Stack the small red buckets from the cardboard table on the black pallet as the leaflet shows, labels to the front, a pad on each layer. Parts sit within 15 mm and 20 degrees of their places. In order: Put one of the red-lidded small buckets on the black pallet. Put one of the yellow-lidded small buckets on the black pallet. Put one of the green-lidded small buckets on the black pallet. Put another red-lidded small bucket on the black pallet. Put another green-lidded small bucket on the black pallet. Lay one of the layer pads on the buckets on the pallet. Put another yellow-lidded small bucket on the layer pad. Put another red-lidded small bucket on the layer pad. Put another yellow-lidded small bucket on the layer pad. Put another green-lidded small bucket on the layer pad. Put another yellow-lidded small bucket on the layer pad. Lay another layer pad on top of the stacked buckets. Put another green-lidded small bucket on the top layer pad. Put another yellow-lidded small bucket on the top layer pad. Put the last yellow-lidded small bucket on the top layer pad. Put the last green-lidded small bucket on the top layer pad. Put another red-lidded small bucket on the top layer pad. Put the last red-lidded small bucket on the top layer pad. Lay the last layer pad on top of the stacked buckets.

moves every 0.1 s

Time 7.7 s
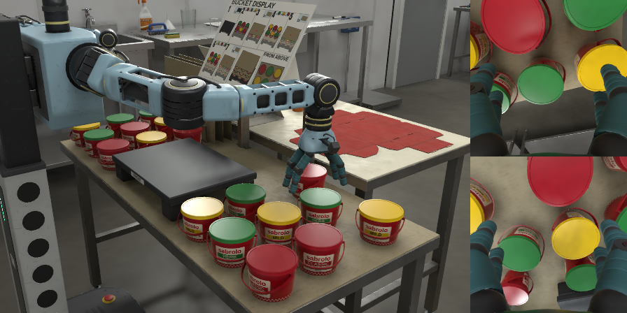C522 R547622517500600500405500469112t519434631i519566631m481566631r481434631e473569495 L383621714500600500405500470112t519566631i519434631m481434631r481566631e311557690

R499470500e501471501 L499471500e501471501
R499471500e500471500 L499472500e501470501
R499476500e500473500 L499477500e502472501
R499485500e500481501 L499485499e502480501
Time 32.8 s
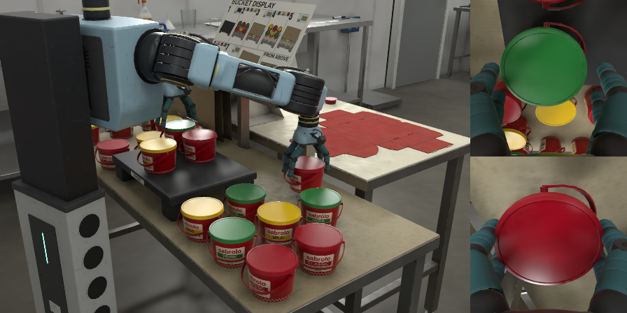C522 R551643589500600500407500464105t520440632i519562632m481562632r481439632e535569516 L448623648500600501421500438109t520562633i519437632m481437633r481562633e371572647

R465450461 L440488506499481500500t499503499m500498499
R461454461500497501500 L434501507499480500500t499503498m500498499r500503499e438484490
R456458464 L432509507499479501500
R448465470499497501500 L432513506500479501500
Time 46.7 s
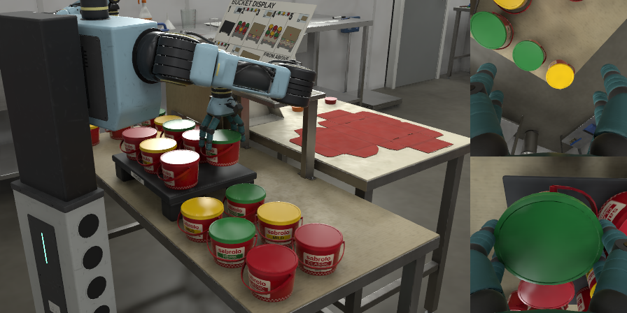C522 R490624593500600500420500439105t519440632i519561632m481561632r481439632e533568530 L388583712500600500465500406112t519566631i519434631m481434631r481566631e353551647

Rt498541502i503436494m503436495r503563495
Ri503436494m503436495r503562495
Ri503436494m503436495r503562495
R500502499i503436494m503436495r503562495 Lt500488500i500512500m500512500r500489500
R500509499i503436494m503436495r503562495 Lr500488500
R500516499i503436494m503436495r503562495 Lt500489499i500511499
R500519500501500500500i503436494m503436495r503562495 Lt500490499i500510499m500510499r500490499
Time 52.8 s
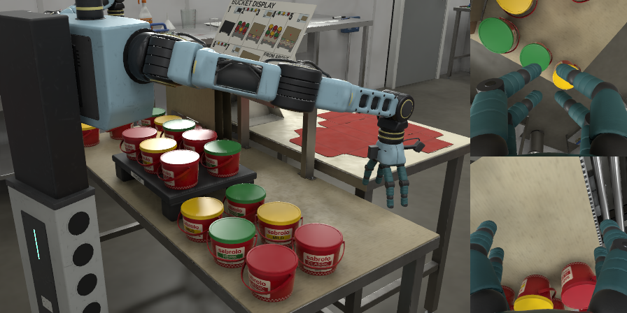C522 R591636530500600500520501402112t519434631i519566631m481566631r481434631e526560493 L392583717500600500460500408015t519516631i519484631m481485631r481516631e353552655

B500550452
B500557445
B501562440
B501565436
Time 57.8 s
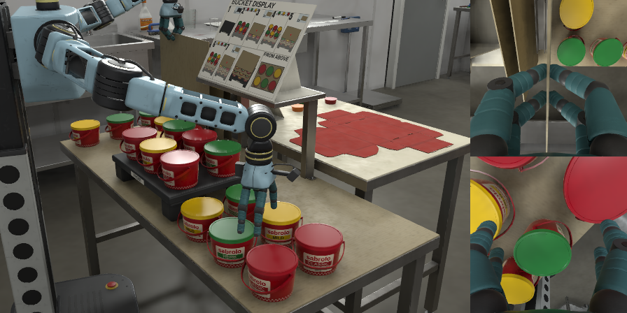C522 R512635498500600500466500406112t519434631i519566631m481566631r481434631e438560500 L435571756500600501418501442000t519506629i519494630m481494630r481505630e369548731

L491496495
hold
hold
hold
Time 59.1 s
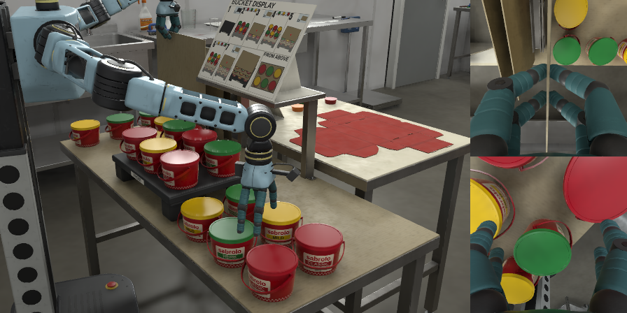C522 R512635499500600500466500406112t519434631i519566631m481566631r481434631e438560500 L433571755500600500418500442000t519506629i519494630m481494630r481505630e367547731

B491497500
B482495500
B472492500
B463488499
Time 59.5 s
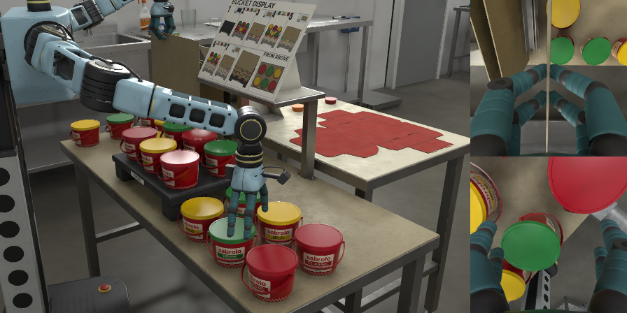C522 R505635494500600500466500406112t519434631i519566631m481566631r481434631e432560496 L426571750500600500418500442000t519506629i519494630m481494630r481505630e361547727

B455486499
Lt500473481i500541460 B448484500
B442482500
B438481499
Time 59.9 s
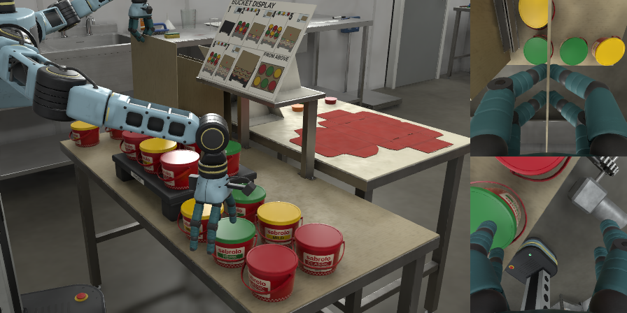C522 R485635479500600500466500406112t519434631i519566631m481566631r481434631e413560483 L407571736500600500418500442000t519506629i519494630m481494630r481505630e343547714

B435480499
B433479499
B433479500
B435480500
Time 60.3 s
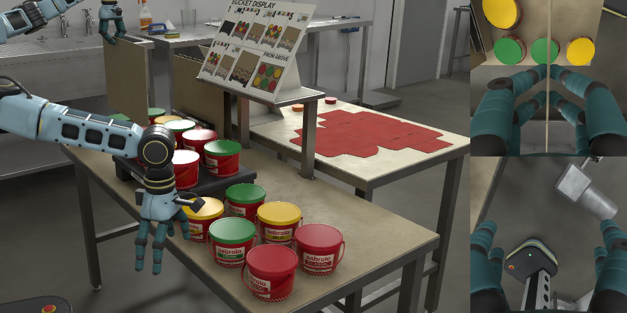C522 R461635462500600500466500406112t519434631i519566631m481566631r481434631e389560466 L382571719500600500418500442000t519506629i519494630m481494630r481505630e320547697

B438481499
B441482499
B447484499
B454486500
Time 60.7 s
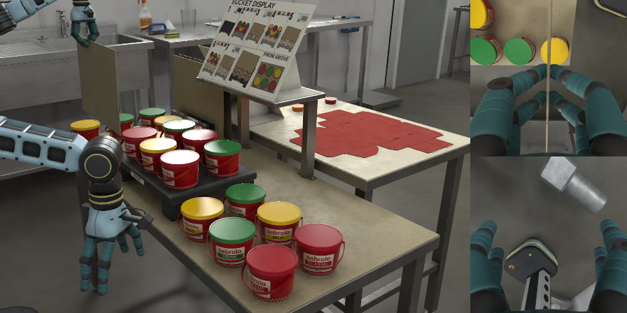C522 R440635447500600501466501406112t519434631i519566631m481566631r481434631e368560451 L362570704500600500418500443000t519506629i519494630m481494630r481505630e299547682

B462488500
B470490500
B480494499
B490497500
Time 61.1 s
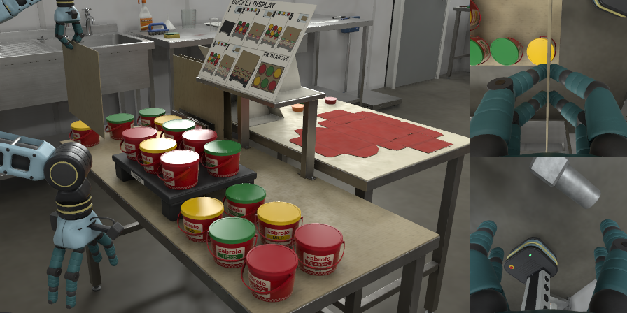C522 R430635440500600501466501406112t519434631i519566631m481566631r481434631e357560443 L353570697500600500418500443000t519506629i519494630m481494630r481505630e288547674

hold
hold
hold
hold
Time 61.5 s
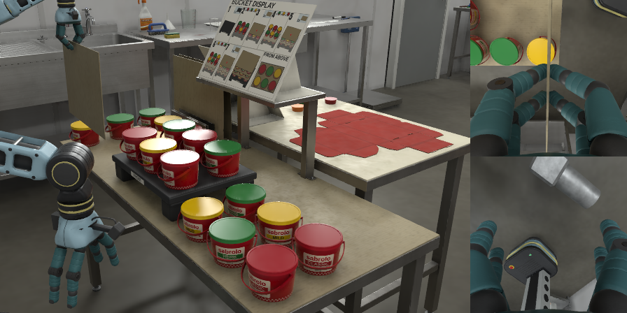C522 R431635441500600500466500406112t519434631i519566631m481566631r481434631e356560443 L353571698500600500418500443000t519506629i519494630m481494630r481505630e287547674

hold
hold
L499500500
hold
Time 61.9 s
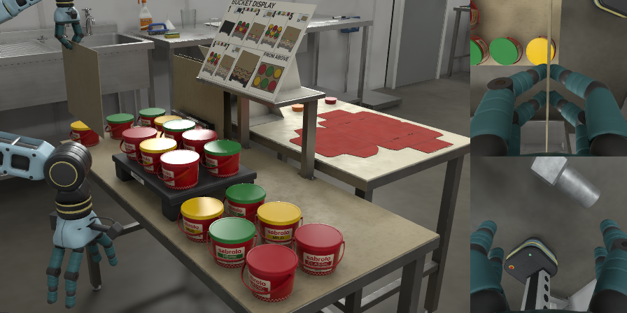C522 R430635440500600500466500406112t519434631i519566631m481566631r481434631e356560443 L353571697500600500418500443000t519506629i519494630m481494630r481505630e287547674

hold
hold
L498499499501500499500
L498499499504500493500
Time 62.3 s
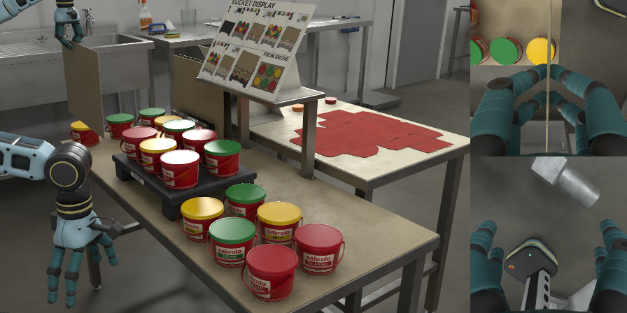C522 R430635440500600500466500406112t519434631i519566631m481566631r481434631e356560443 L353571697500600501418501443000t519506629i519494630m481494630r481505630e286547674

L499499498509500487500
L499502497512500482500
L499505496513500480500
L499509495513500479500
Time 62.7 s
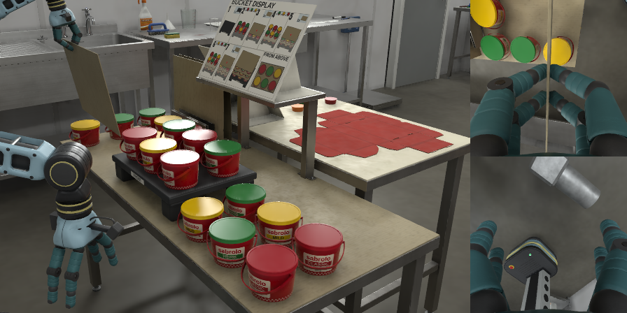C522 R430635440500600500466500406112t519434631i519566631m481566631r481434631e356560443 L353572697519597514421524444000t519506629i519494630m481494630r481505630e275548675

L500513494513500479500
L502516493514500479500
L502519492514501479500
L503522492514501479500t500473482m500541461r500459461
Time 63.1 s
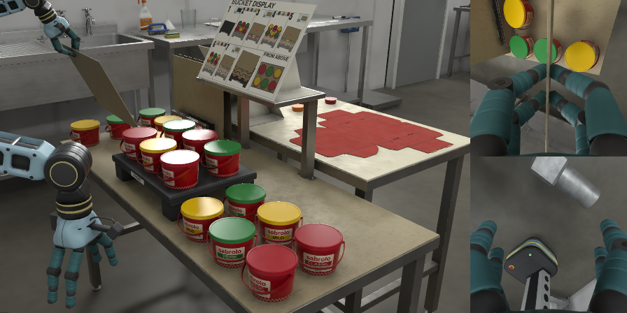C522 R430635440500600500466500406112t519434631i519566631m481566631r481434631e356560443 L355577696540586530429550450000t519506629i519494630m481494630r481505630e260548673

L503525491513501479500
L503526491513501478500
L503527490513501478500
L504528489514501478500
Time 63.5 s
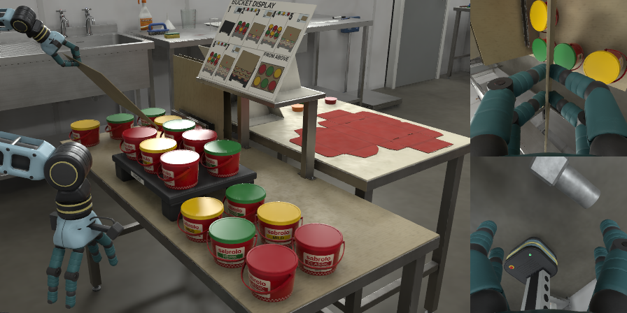C522 R430635440500600500466500406112t519434631i519566631m481566631r481434631e356560443 L357585693559569543444573460000t519506629i519494630m481494630r481505630e248546669

L506529487514501479500
L510529482514501479500
L514530476513501479500
L520531467513501479500
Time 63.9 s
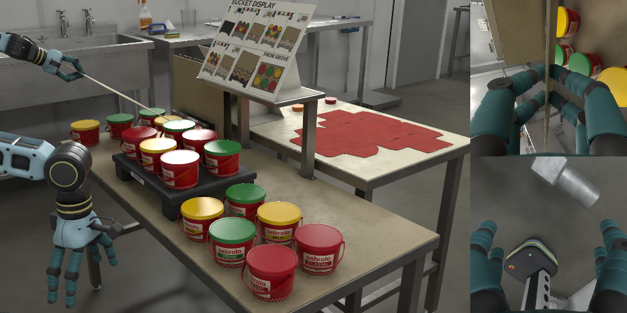C522 R430635440500600500466500406112t519434631i519566631m481566631r481434631e356560443 L361595688572546552462589474000t519506629i519494630m481494630r481505630e247546669

L527530458514502479500
L533527450513502481500
L537524445511502482500
L538521442509501485500e573539503
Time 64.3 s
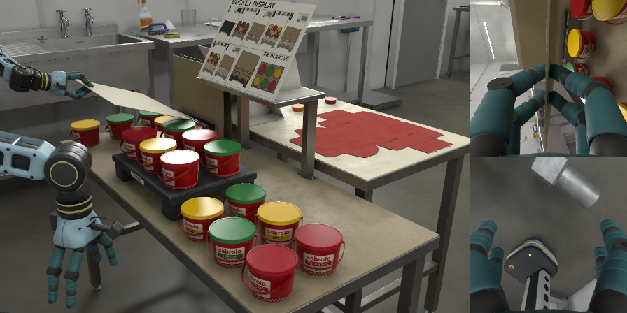C522 R430635440500600500466500406112t519434631i519566631m481566631r481434631e356560443 L372604673580522556481597487000t519506629i519494630m481494630r481505630e264556674

L538518441507500488500
L538515440506500490500
L539514441506500492500
L539514441505500492500e566536472
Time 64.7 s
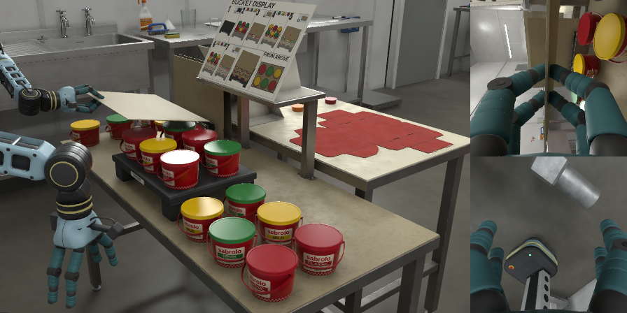C522 R430635440500600500466500406112t519434631i519566631m481566631r481434631e356560443 L385609653581509557493600495000t519506629i519494630m481494630r481505630e288569671

L539514441505500493500e563534465
L539514441505501493500e558532459
L539514441505501493500e553530453
L538514441505501493500e548528448
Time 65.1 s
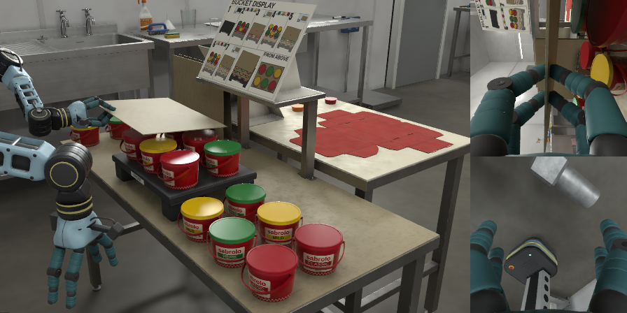C522 R430635440500600500466500406112t519434631i519566631m481566631r481434631e356560443 L399613634582498558501600501000t519506629i519494630m481494630r481505630e308580658

L538513441504501493500e544525443
L538514442504501493500e540523437
L538513443504501493500t500474483i500542459e535519433
L535512448504501494500
